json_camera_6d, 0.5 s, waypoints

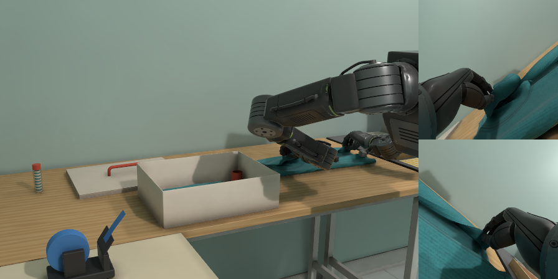R 532 30 1724, -29 49 82, -27 -87 42, 0, tips 14 37 103, 18 49 105, 4 47 105, -10 44 102, -24 45 92. L 281 54 1547, -30 49 82, 27 87 -42, 0, tips 13 -38 102, 18 -49 105, 4 -48 105, -10 -45 102, -24 -46 92. Base. Camera 492, 0 -97 -25
{"right": {"position": [0.532, 0.030, 1.724], "rotation": [-0.917, 0.097, -0.387, -0.270, -0.866, 0.421], "gripper": 0.000, "thumb": [0.014, 0.037, 0.103], "index": [0.018, 0.049, 0.105], "middle": [0.004, 0.047, 0.105], "ring": [-0.010, 0.044, 0.102], "little": [-0.024, 0.045, 0.092]}, "left": {"position": [0.281, 0.054, 1.547], "rotation": [0.916, -0.095, 0.389, 0.269, 0.865, -0.423], "gripper": 0.000, "thumb": [0.013, -0.038, 0.102], "index": [0.018, -0.049, 0.105], "middle": [0.004, -0.048, 0.105], "ring": [-0.010, -0.045, 0.102], "little": [-0.024, -0.046, 0.092]}, "base": [0.000, 0.000, 0.000]}

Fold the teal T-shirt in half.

{"right": {"position": [0.532, 0.029, 1.724], "rotation": [-0.917, 0.097, -0.387, -0.270, -0.866, 0.422], "gripper": 0.021, "thumb": [0.013, 0.023, 0.105], "index": [0.018, 0.056, 0.105], "middle": [0.004, 0.055, 0.105], "ring": [-0.011, 0.056, 0.102], "little": [-0.023, 0.057, 0.092]}, "left": {"position": [0.281, 0.054, 1.547], "rotation": [0.916, -0.095, 0.389, 0.270, 0.864, -0.425], "gripper": 0.022, "thumb": [0.013, -0.022, 0.104], "index": [0.018, -0.056, 0.105], "middle": [0.003, -0.056, 0.105], "ring": [-0.010, -0.057, 0.102], "little": [-0.024, -0.059, 0.092]}, "base": [0.000, 0.000, 0.000]}
